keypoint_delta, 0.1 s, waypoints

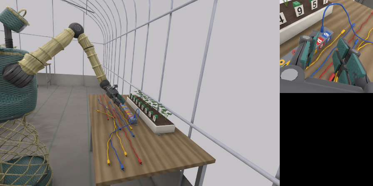R -124 361 1152, 71 50 -50, -63 12 -77, 41. Base. Camera 498, 2 23 97, 100 -10 0

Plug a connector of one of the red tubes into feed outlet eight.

R497472550468544494439549507 B499500500
